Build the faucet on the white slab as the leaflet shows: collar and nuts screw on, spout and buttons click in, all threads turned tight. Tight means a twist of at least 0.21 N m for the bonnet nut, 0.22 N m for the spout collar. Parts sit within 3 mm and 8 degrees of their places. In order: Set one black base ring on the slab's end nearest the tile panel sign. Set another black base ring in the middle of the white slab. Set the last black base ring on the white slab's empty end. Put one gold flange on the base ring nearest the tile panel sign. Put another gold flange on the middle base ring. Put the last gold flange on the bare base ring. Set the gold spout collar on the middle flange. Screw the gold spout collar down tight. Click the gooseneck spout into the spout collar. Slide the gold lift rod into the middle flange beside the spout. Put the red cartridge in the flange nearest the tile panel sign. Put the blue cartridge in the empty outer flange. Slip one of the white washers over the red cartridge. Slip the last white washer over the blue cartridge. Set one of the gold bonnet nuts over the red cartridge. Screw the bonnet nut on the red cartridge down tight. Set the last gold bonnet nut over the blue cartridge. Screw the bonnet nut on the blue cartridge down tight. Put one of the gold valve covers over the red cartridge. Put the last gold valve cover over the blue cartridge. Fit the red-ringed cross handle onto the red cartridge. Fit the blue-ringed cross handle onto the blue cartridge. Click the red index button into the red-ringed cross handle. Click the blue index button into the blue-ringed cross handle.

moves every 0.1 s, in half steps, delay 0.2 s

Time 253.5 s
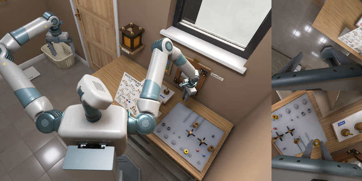C551 R602769448500600499468501595031e539644443 L378696486500600500600500499128e328642418

R425438590500378500500e418486503
R424438592500378500500e402510514
R422438591499378502500e397522518
R421440592501376503500e413518512
R422440591501376503500
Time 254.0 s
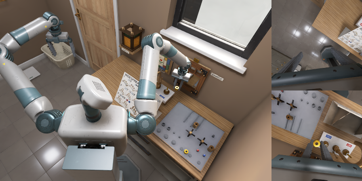C551 R588757467501600500408501539031e524637442 L378696486500600500600500499128e328642418

R422440591502376501500e444502498
R425440590502378501500e454500498
R425440590500378500500e463502498
R424446592500378500500e469510504
R424456592500378500500e477518507
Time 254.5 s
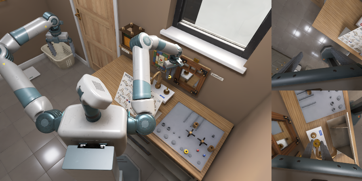C551 R572745486500600500410500457031e509638443 L377696486500600500600500499128e327642418

R424474592502376501500e475536517
R425498590501376503500e480554525
R426526588501378503500e484570533
R426554588502380501500
R427580587502382501500
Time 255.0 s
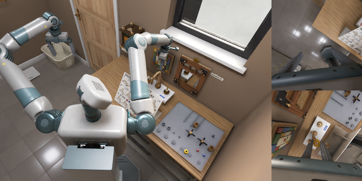C551 R557738504501600500472500404031e503642444 L377696486500600500600500499128e327642418

R432598583502384501500
R443616568502404501500e515606540
R460630546502434501500e508612536
R478638524502466501500e506614532
R492638509
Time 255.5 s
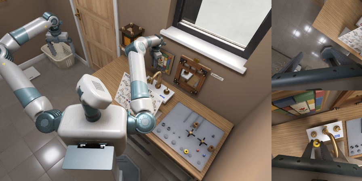C551 R543752522501600499549499413031e504657451 L377696486500600500600500499128e327642418

R500618500
R502588497
R502552497
R500526496
R502508497
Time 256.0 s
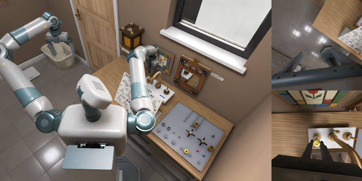C551 R540778525500600500561500421031e504675456 L377696486500600500600500499128e327642418

hold
hold
hold
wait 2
R505498496
hold
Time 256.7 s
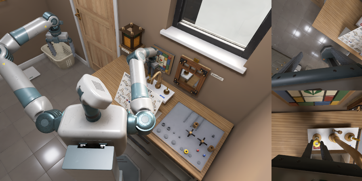C551 R540781525500600500561500421031e505677456 L377696486500600500600500499128e327642418

hold
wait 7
R500510496
R500522496
R500532496
R500536496
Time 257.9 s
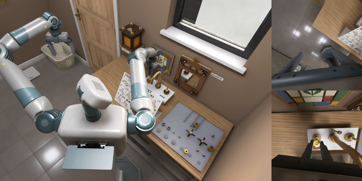C551 R541782525500600500561500421031e505678456 L377696486500600500600500499128e327642418

R502536497
R502534497
R502526497e502540504
R501516498e498538503
R499510497
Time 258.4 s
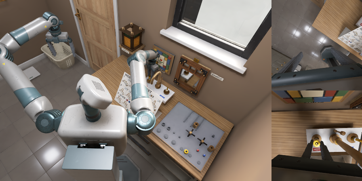C551 R541788525500600500561500421031e506682457 L377696486500600500600500499128e327642418

R499508497
R502508497
hold
hold
R502498497
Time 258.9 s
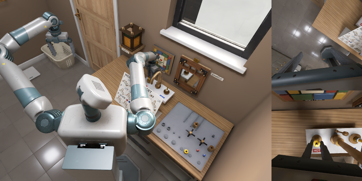C551 R540792525500600500561500421031e504686457 L377696486500600500600500499128e327642418

hold
hold
R502504497
R502512497500502500500
R502514497500516500500
R502512497500532500500
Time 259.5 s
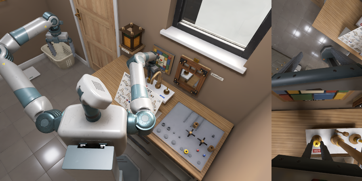C551 R541792525500600500561500421031e505686457 L377696486500600500600500499128e327642418

R502510497502544501500
R500510496502548501500
R500510496500536500500
R502508497500522500500
hold
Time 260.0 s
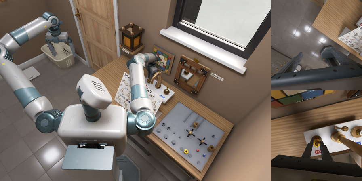C551 R541795525500600500542501409031e505689457 L377696486500600500600500499128e327642418

hold
hold
R502504497500542500500
R502502497500584500500
R502502497500620500500
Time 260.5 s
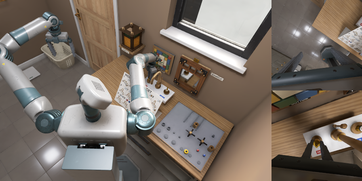C551 R541795525500600500533500405031e504690457 L377696486500600500600500499128e327642418

R502502497500634500500
R502502497500638500500
R502502497500640500500
R502502497500640500500
R502502497500642500500
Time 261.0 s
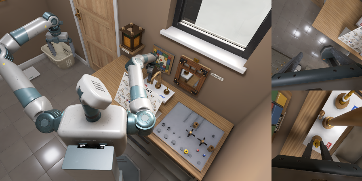C551 R541795525500600500450500414031e502692457 L377696486500600500600500499128e327642418

R502502497500642500500
R502502497500642500500
R502502497500640500500
R502502497500640500500
R502502497500640500500
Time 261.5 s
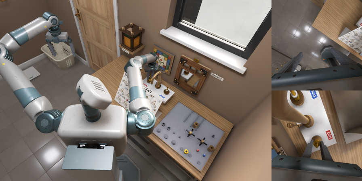C551 R541795525500600500402500482031e500695456 L377696486500600500600500499128e327642418

R502502497500642500500e507514500
R502502497500642500500
R502502497500642500500
R502502497500640500500
R502502497500640500500
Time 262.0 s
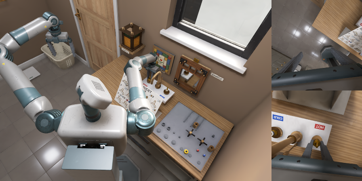C551 R541795525500600500428500570031e499697456 L377696486500600500600500499128e327642418

R502502497500640500500
R502502497500640500500
R502502497500642500500
R502502497500634500500
R502500497500600500500
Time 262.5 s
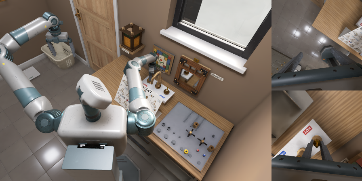C551 R541795525500600500524500597031e499699456 L377696486500600500600500499128e327642418

hold
hold
hold
hold
hold
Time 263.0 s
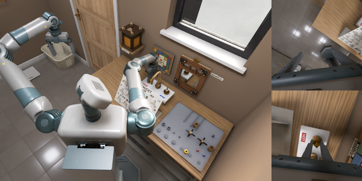C551 R541795525500600500563500578031e498700456 L377696486500600500600500499128e327642418

R502502497500492500510
R502502497500476500508
R502500497500438500500
R502498497500400500500
R502496497500370500500e514496504
R502498497502358501500
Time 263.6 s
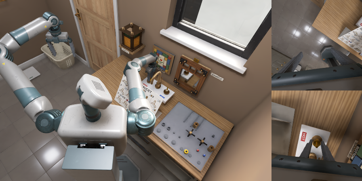C551 R541796525500600500554500584039e498701456 L377696486500600500600500499128e327642418

R501496498502352501500
R502496497502352501500
R502498497500352500500
R502500497500352500500
R502498497500352500500
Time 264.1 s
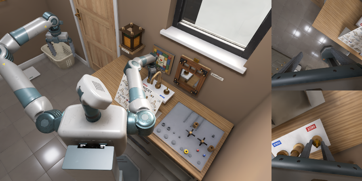C551 R541795525500600500465500593039e499698456 L377696486500600500600500499128e327643418

R501498498500350500500e518494504
R501498498500350500500
R501498498500350500500
R502498497499352502500
R500498496499352502500
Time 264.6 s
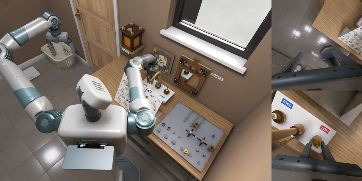C551 R541796525501600500402501520039e500696456 L377696486500600500600500499128e327642418

R502498497500352500500
R502498497502350501500
R502498497502350501500
R502498497499350502500
R502498497500352500500
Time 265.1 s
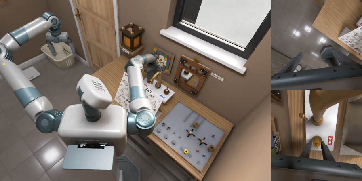C551 R541796525501600500431500427039e501694457 L377696486500600500600500499128e327642418

R502498497500352500500e524490503 Le505502508
R501498498500352500500
R499496497500358500500
R499498497500396500500
R500498496500440500500
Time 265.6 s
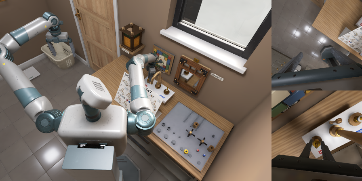C551 R541796525500600500535500406039e504690457 L377696486500600500600500499128e327642418

R502498497
hold
hold
hold
R502498497500510500461
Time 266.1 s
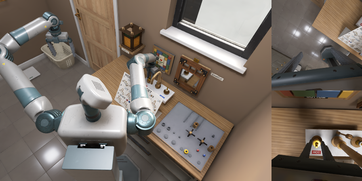C551 R541796525500600500565500424039e505689457 L377696486500600500600500499128e327643418

R502498497500526500500
R502498497500562500500
R502498497500600500500
R502498497500628500500
R502498497500642500500
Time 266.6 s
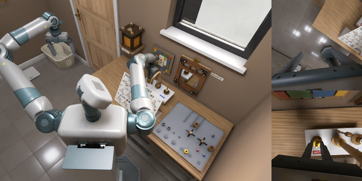C551 R541796525500600500551500414030e504690457 L377696486500600500600500499128e327642418

R502498497500646500500
R502498497500648500500
R502498497500650500500
R502498497500650500500
R502498497500650500500
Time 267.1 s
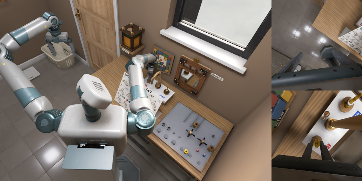C551 R541796525500600500459500409030e502693457 L377696486500600500600500499128e327642418

R502498497500648500500
R502498497500648500500
R502498497500648500500
R502498497500650500500
R502496497500650500500e504516500
